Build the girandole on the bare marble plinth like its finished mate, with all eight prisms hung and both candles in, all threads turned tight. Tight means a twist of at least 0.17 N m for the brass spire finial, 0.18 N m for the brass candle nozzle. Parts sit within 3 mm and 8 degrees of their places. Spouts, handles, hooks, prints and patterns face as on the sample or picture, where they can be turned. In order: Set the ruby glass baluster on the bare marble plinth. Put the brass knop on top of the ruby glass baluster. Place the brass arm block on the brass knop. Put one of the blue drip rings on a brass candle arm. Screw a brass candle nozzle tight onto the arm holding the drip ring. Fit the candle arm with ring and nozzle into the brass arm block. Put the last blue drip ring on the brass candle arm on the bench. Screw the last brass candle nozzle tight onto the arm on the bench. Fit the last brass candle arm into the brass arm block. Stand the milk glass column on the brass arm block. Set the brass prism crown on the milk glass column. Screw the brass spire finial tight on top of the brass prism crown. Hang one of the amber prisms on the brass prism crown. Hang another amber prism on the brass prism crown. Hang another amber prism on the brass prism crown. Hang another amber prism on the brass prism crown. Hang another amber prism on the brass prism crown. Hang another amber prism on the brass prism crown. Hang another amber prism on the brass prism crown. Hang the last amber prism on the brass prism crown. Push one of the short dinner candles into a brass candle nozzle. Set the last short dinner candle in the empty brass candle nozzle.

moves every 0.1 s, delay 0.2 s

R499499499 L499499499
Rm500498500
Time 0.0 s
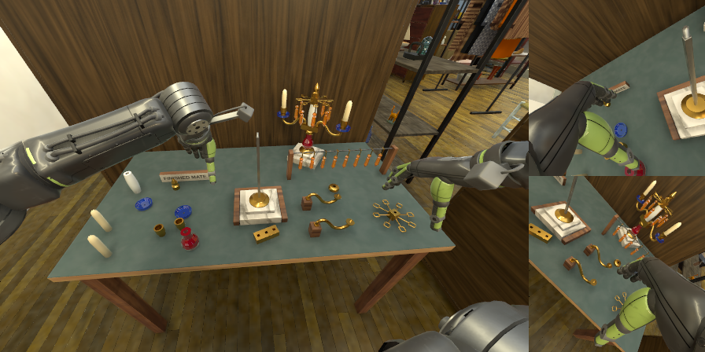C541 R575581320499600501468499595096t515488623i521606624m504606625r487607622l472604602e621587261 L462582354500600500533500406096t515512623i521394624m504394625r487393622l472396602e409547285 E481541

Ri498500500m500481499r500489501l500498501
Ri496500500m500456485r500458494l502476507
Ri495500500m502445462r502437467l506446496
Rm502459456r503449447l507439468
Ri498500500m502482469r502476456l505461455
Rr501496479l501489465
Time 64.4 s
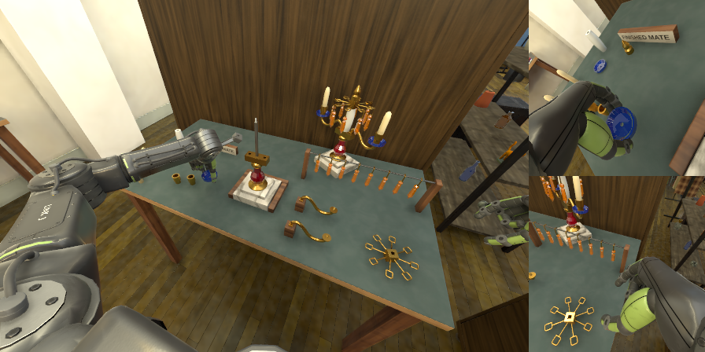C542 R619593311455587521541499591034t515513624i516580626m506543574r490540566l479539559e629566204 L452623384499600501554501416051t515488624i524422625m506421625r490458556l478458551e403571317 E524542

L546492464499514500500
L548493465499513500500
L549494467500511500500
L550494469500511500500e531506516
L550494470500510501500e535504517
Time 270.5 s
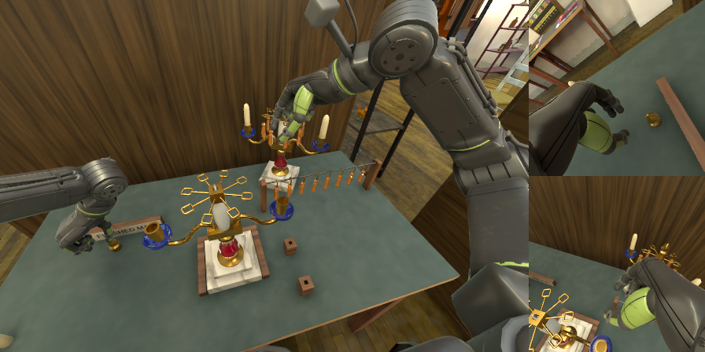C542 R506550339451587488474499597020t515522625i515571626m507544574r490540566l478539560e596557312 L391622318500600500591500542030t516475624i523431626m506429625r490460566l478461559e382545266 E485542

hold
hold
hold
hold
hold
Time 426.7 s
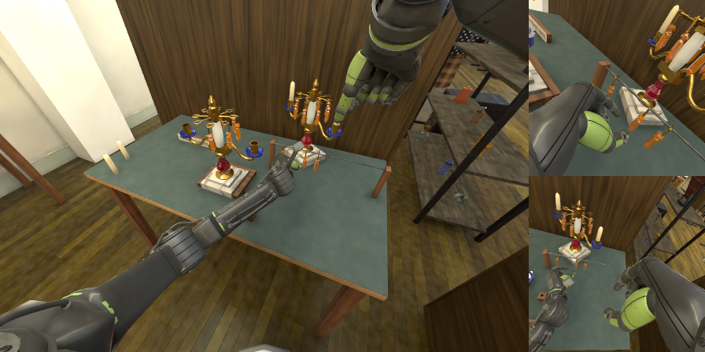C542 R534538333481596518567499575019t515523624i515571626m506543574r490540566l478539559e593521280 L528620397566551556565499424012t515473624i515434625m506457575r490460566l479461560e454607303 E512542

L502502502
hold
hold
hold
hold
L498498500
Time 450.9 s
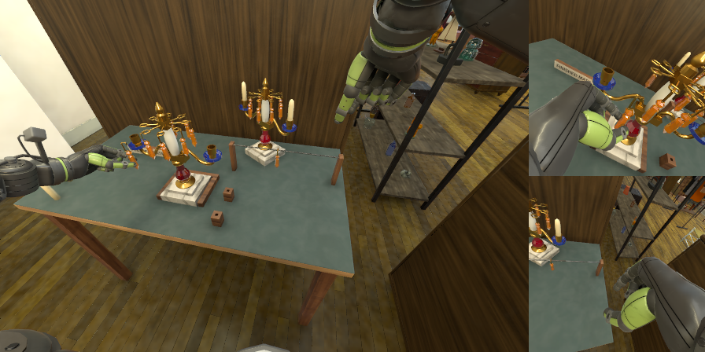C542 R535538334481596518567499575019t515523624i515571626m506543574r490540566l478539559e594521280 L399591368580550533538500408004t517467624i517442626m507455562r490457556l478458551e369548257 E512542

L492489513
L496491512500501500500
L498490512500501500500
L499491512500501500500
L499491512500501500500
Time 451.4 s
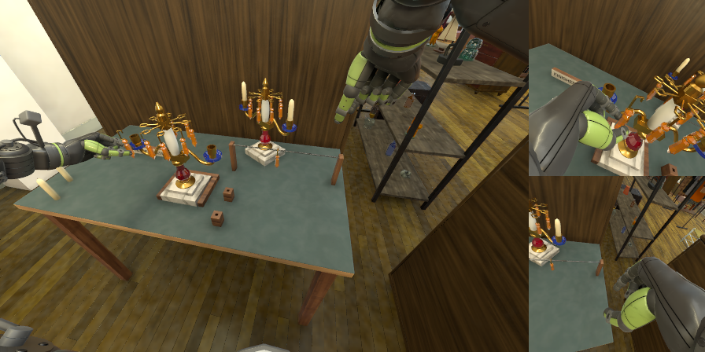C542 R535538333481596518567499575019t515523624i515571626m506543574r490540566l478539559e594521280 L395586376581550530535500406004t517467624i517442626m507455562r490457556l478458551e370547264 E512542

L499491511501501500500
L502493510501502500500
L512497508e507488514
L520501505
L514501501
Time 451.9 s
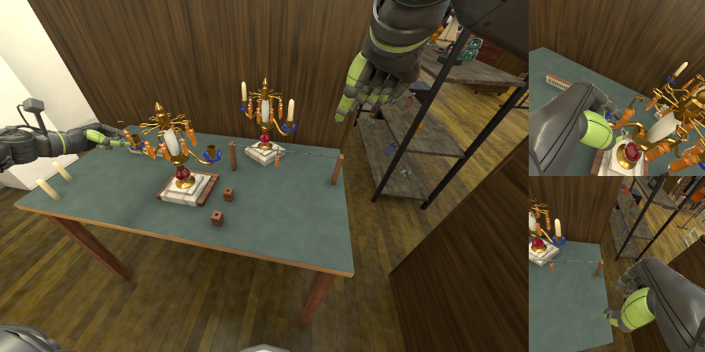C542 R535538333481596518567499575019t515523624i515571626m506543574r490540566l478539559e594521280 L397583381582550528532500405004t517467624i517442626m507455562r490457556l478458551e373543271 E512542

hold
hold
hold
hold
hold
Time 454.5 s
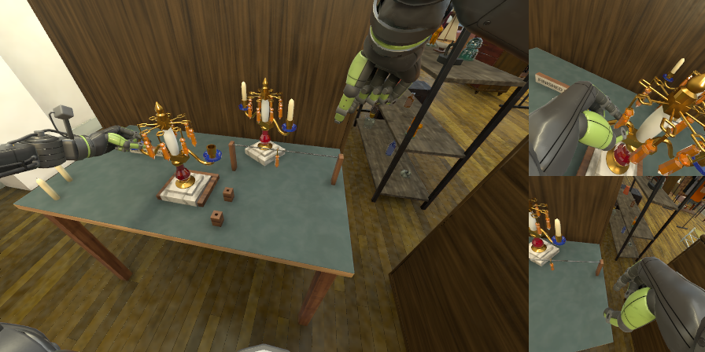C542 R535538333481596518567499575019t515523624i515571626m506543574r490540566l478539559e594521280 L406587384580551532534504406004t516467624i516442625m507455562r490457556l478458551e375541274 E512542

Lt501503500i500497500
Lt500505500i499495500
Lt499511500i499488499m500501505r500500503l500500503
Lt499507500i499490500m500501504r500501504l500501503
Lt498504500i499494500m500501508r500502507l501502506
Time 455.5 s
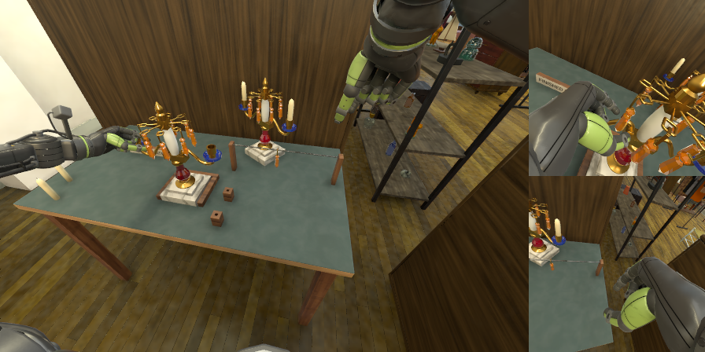C542 R535538333481596518567499575019t515523624i515571626m506543574r490540566l478539559e594521280 L403587382580551532534504406020t515477624i515429625m507456572r490458563l478460557e374540272 E512542

L476480490r500500502l500500501
L481476492r500500502
L490476495r500501501
L498480498l501501501
L501488499
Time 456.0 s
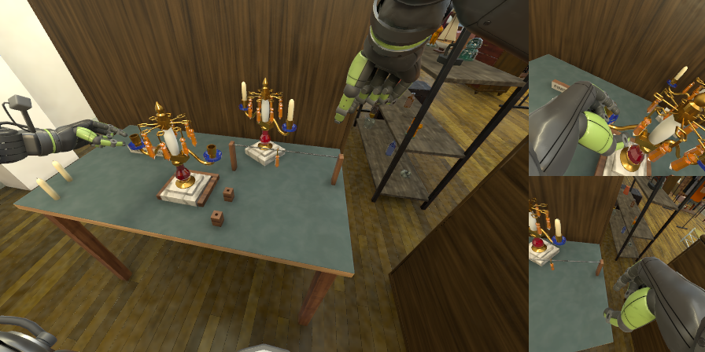C542 R535538333481596518567499575019t515523624i515571626m506543574r490540566l478539559e594521280 L390577378580551532535504406019t515477624i515429625m507457574r490459566l478460559e374534269 E512542

hold
hold
L494492494
L487485489
L482478485
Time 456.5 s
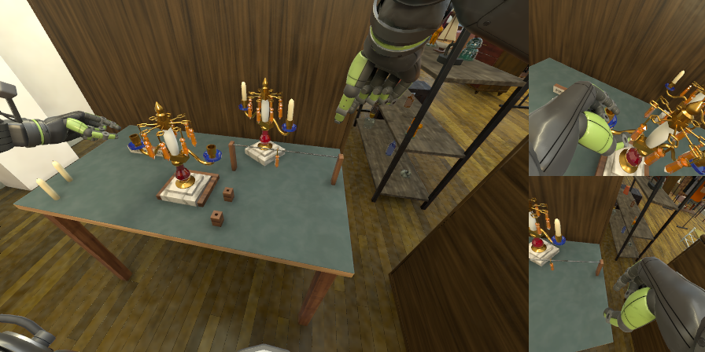C542 R535538333481596518567499575019t515523624i515571626m506543574r490540566l478539559e594521280 L390573378580551531534504406019t515477624i515429625m507457574r490460566l479461560e375532268 E512542

L478475483
L474473481
L472471479
L474473480
L477476483
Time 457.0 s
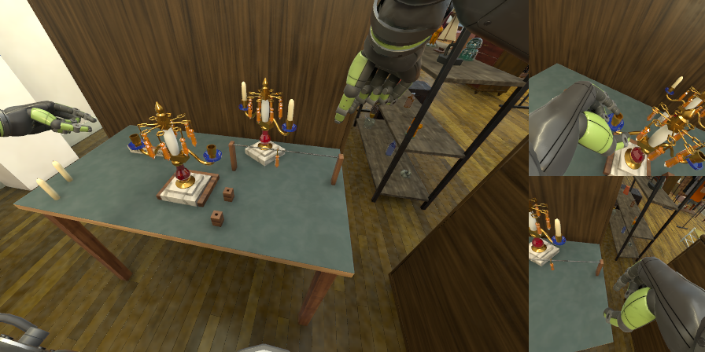C542 R535538333481596518567499575019t515523624i515571626m506543574r490540566l478539559e594521281 L377561370580551532535504406019t515477624i515429625m507457574r490460566l479461560e375526262 E512542

L482481487
L487485490
L494492493
hold
hold
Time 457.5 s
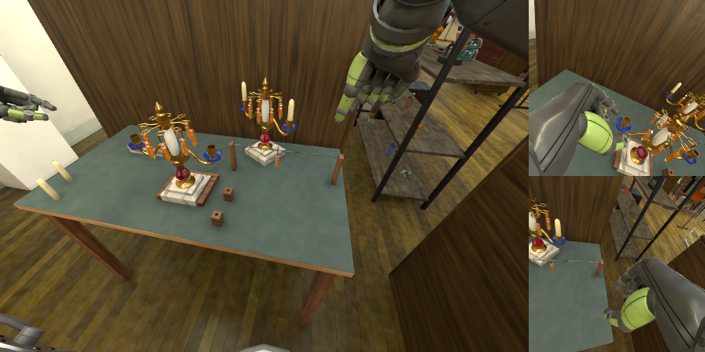C542 R535538334481596518567499575019t515523624i515571626m506543574r490540566l478539559e594521281 L367551363580551532534504406019t515477624i515429625m507457574r490460566l479461560e376524261 E512542

hold
hold
hold
L501499499
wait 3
L501485499
L501471499
L501461498
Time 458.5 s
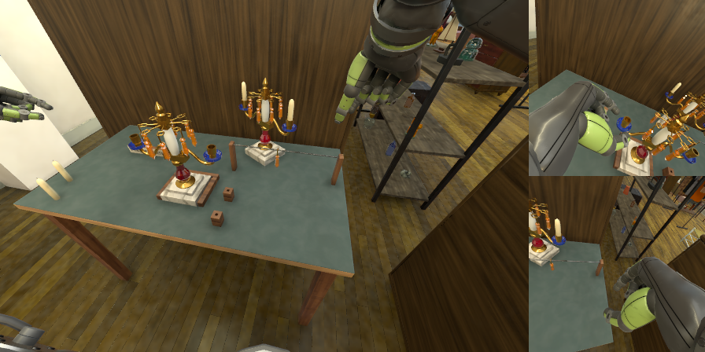C542 R535538334481596518567499575019t515523624i515571626m506543574r490540566l478539559e594521280 L367549363580550531534504406019t515477624i515429625m507457574r490460566l479461560e376523261 E512542

L502457498
L502461498
L501471499
L501483499
hold
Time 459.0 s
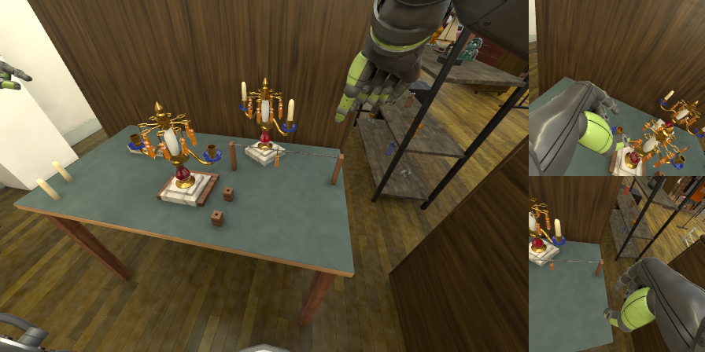C542 R535538334481596518567499575019t515523624i515571626m506543574r490540566l478539559e594521281 L367531362580551531534504406019t515477624i515429625m507457574r490460566l479461560e381516264 E512542

hold
hold
hold
hold
L498499487
L496499474e498494479
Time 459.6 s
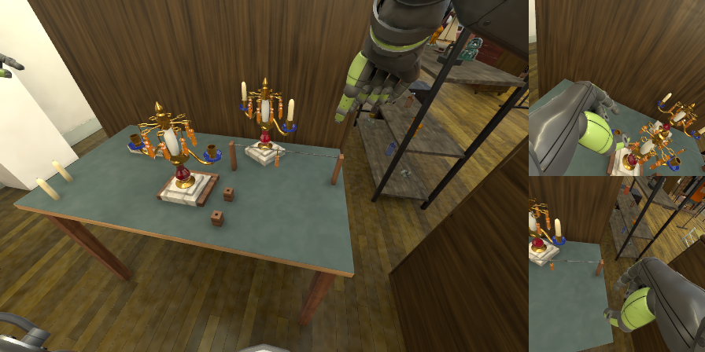C542 R535538334481596518567499575019t515523624i515571626m506543574r490540566l478539559e594521281 L367529362580551531534504406019t515477624i515429625m507457574r490460566l479461560e381516265 E512542

L494498465e500490473
L494498462e500492471
L495498466
L496499474
L498499486
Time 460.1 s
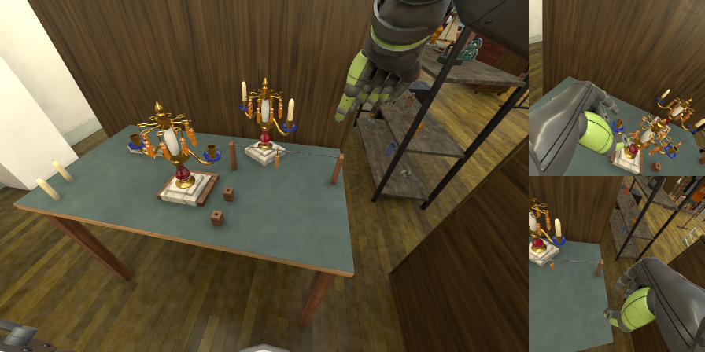C542 R535538334481596518567499575019t515523624i515571626m506543574r490540566l478539559e594521281 L363528346580550532535505406019t515477624i515429625m507457574r490460566l479461560e380512250 E512542

hold
hold
L502499500
hold
hold
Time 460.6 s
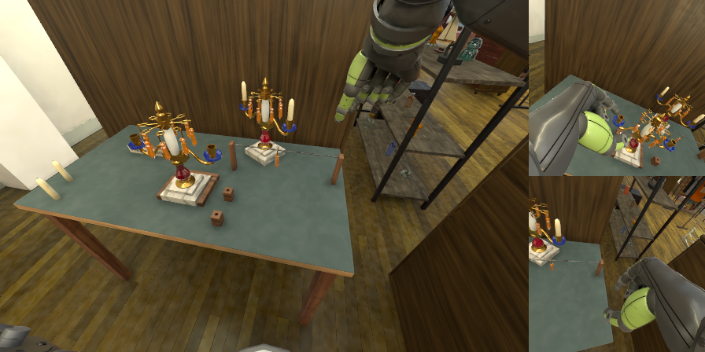C542 R535538334481596518567499575019t515523624i515571626m506543574r490540566l478539559e594521281 L363529343580551532534504406019t515477624i515429625m507457574r490460566l479461560e380512248 E512542

L503496501501500500500
L508491506505501500500
L515484513509502499500e500500503
L523477520514502498500e501498504
L530469526517501498500e502497504
L536462528520501496500e502497505
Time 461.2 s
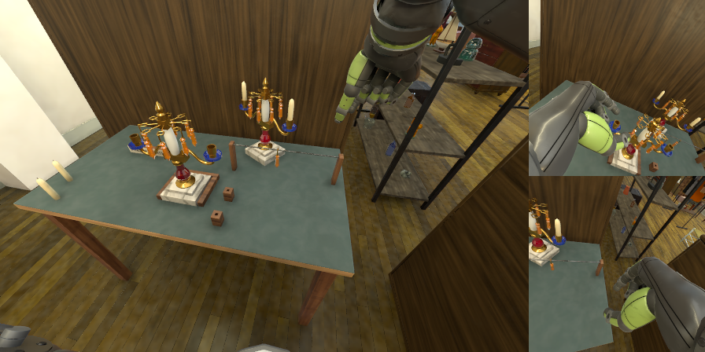C542 R535538334481596518567499575019t515523624i515571626m506543574r490540566l478539559e594521281 L367524347581547535532513406019t515477624i515429625m507457574r490460566l479461560e381511249 E512542

L541457529522500494500e503497505
L546455528521498493500e503497505
L549455526518496491500e503497505
L552457523515496489500e503496506
L556464520510495489500e504496507
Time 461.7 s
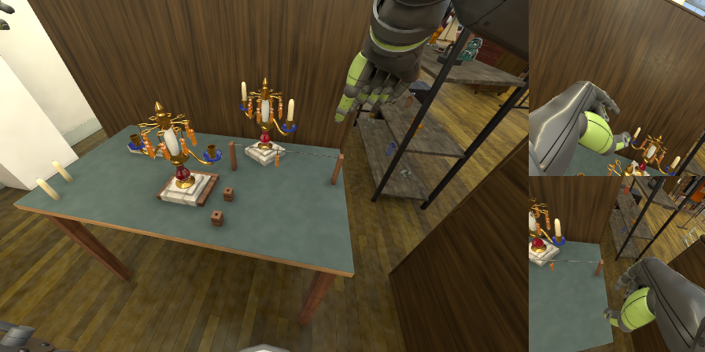C542 R535538334481596518567499575019t515523624i515571626m506543574r490540566l478539559e594521281 L388502363585523548535543417019t515477624i515429625m507457574r490460566l479461560e383509251 E512542

L559473516504495490500e504496506
L563485511498497491500e504497506
L568497504492499493500e504496506
L571509497487501497500e504497506
L573518489483504502500e505497506
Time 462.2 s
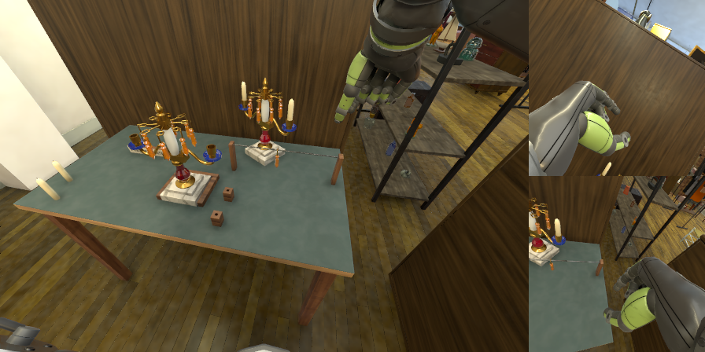C542 R535538334481596518567499575019t515523624i515571626m506543574r490540566l478539559e594521281 L420487373583504555549542423019t515477624i515429625m507457574r490460566l479461560e385506255 E512542

L573527480481507505500e504496506
L570532472482509508500e505495505
L566536465482512511500e504497505
L558534461484513512500e501500506
L547531460486513511500e500502506
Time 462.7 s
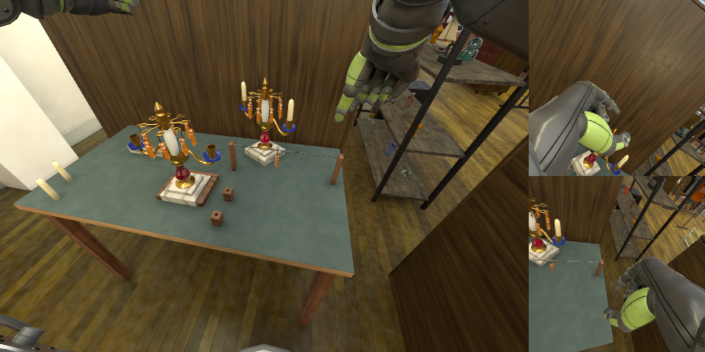C542 R534538333481596518567499575019t515523624i515571626m506543574r490540566l478539559e593521281 L458502364587526541537518409019t515477624i515429625m507457574r490460566l479461560e388503257 E512542

L536526463488512510500e500502505
L525520469491510508500
L516513479495507506500
L508506488497503503500
L503501496499501501500
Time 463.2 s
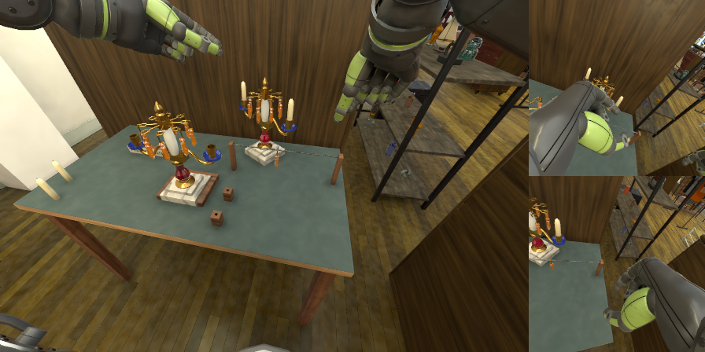C542 R534538334481596518567499575019t515523624i515571626m506543574r490540566l478539559e593521281 L479518345586548514516501401019t515477624i515429625m507457574r490460566l479461560e388503260 E512542

hold
hold
hold
hold
hold
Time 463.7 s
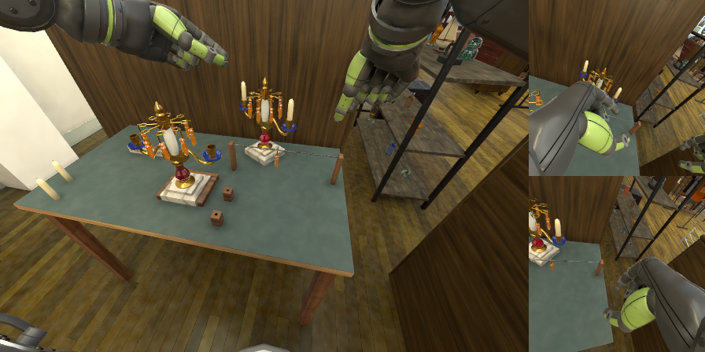C542 R534538334481596518567499575019t515523624i515571626m506543574r490540566l478539559e593521281 L480519343586550512514500401019t515477624i515429625m507457574r490460566l479461560e388504260 E512542

L500498498
L496499499500499499500
L489499501500497499500
L482499502499496498500
L476501502499495498500
L471503503499493497500
L468505503498493496500
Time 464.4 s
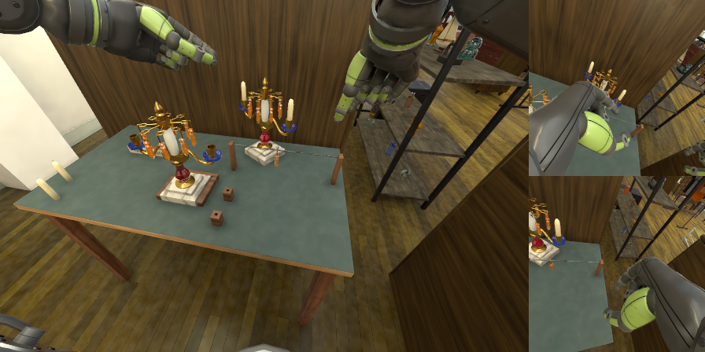C542 R534538334481596518567499575019t515523624i515571626m506543574r490540566l478539559e593521281 L471519345586547518521498402019t515477624i515429625m507457574r490460566l479461560e384508257 E512542

L466508502497493495500e481527492
L466512502496492495500e480532494
L467516503495492494500e481535496
L472520503494494493500e483538499
L479524503494495493500e486540503
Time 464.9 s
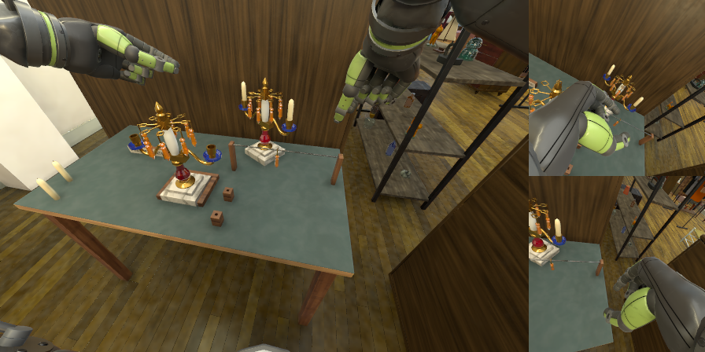C542 R534538334481596518567499575019t515523624i515571626m506543574r490540566l478539559e593521281 L454525347588540526533489406019t515477624i515429625m507457574r490460566l479461560e374523253 E512542

L486528503493496494500e488544508
L496529504493498494500e492544515
L507530504493501495500e496543521
L517530504493503496500e500539527
L528528503493504498500e505538532
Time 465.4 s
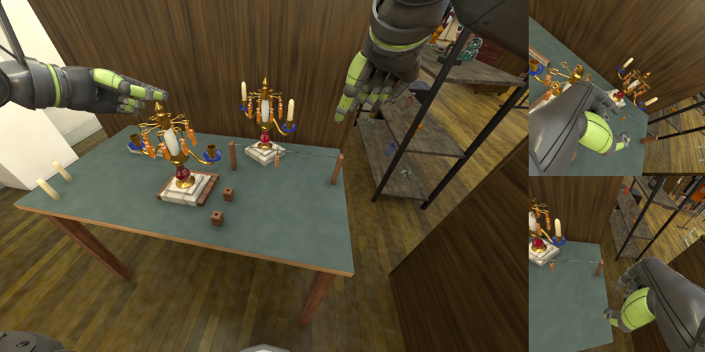C542 R535538334481596518567499575019t515523624i515571626m506543574r490540566l478539559e594521281 L448540350591533526535473410019t515477624i515429625m507457574r490460566l479461560e369546259 E512542

Re500498500 L537524502494505500500e511532538
L544519500496507502500e515523540
L550514496498508504500e519518542
L553512493499508506500e523510543
L553508491501508508500e527501543
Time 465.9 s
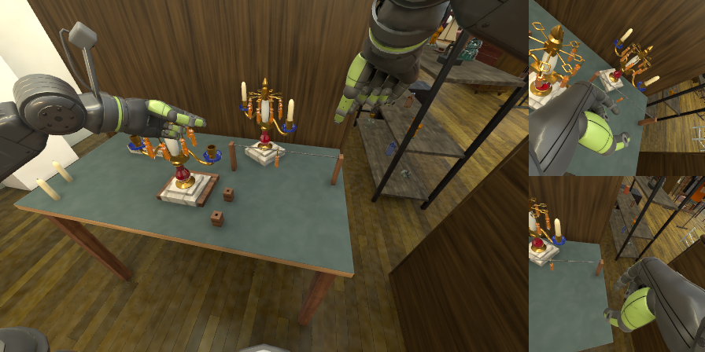C542 R535538334481596518567499575019t515523624i515571626m506543574r490540566l478539559e594521280 L468553350593535512525465410019t515477624i515429625m507457574r490460566l479461560e376562280 E512542

L552505488503508509500e528496540
L549504486504507510500e530489537
L545502485506506511500e530483533
L540500485507505512500e530481530
Re500500500 L536500485508505511500e529480525
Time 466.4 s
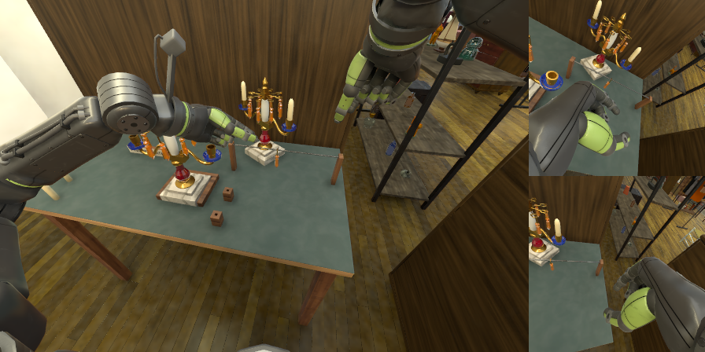C542 R534538333481596518567499575019t515523624i515571626m506543574r490540566l478539559e593521280 L495558344586551502518474405019t515477624i515429625m507457574r490460566l479461560e391559301 E512542

L531500486508504510500e528479520
L526499488508503510500e525477516
L520498490508502509500e522479512
L516498491508501507500e518483509
L513499492506501505500e515485506
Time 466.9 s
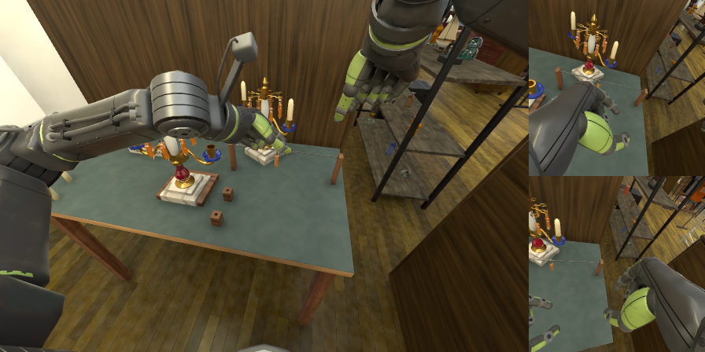C542 R534538333481596518567499575019t515523624i515571626m506543574r490540566l478539559e593520280 L511558337574567506515493401019t515477624i515429625m507457574r490460566l479461560e405547311 E512542

L509499494504501504500e511489504
L505499496503500503500e508494503
Le504497501
L501499499
hold
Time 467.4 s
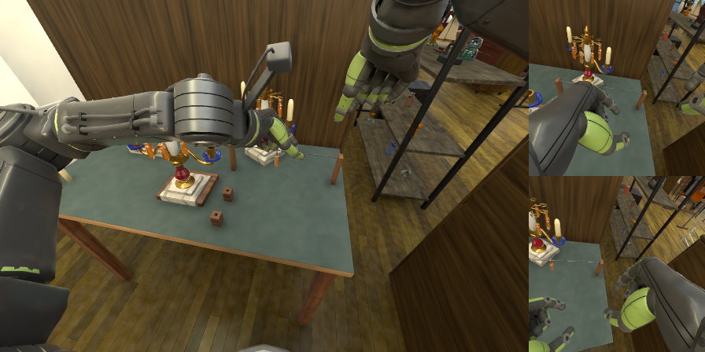C542 R534538333481596518567499575019t515523624i515571626m506543574r490540566l478539559e593521280 L514559336570571510515500401019t515477624i515429625m507457574r490460566l479461560e410542313 E512542

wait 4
L499499498
hold
hold
L500499499
hold
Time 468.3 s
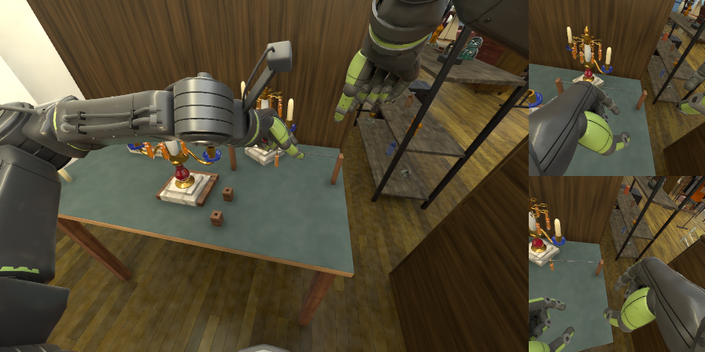C542 R534538333481596518567499575019t515523624i515571626m506543574r490540566l478539559e593520280 L514558336570571510514500401019t515477624i515429625m507457574r490460566l479461560e410541313 E512542

R500500500 L500500500t500496500i500505500
R502506506e501501500 L499507506500497500500t500497500i500504500
R503513514e503500498 L497515514500493500500
R505519520e503498497 L496523522500488500500t500497499i500504499l500500499
R506522523e503501499 L496528527501485500500t500498500i500501500l500500499
R506520521e502507503 L495533531501483500500t500498500i500504499
R505516517e500509505 L494536534500482500500t500494499i501508498m500500497r500499498l500499498
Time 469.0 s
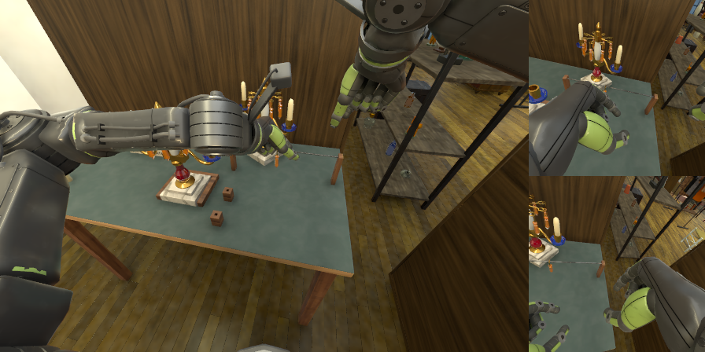C542 R536547343481597518567499575019t515523624i515571626m506543574r490540566l478539559e594521280 L512570347567571523533500406012t516473624i515434625m507457574r490460566l479461559e413546315 E512542

R502509509 L494537535500481500500t499500500i500501500m499500500r500499500l500500501
L494537535501481500500i499497501r500500501l500500501
R500499498 L494537534501481500500m500500502e522518508
L494537535500481500500t500502501
L495536536500481500500i500499500
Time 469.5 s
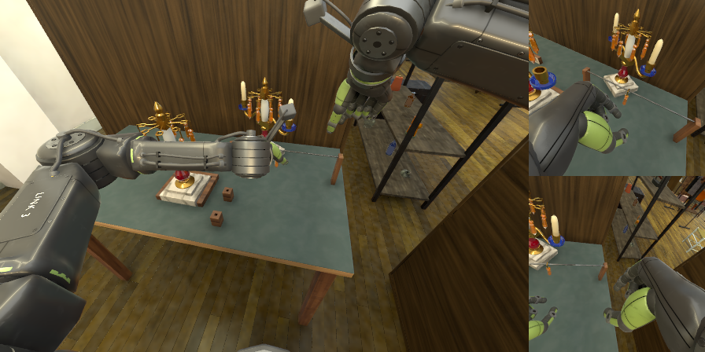C542 R537550347481596518567499575019t515523624i515571626m506543574r490540566l478539559e594523281 L509589366556571543561500421011t515472624i515435625m506457574r490460566l479461560e422556319 E512542

L495536536500481500500
L495538536500482501500e532518504
L496536536500482500500
L498532533501484500500
L499530529500487500500
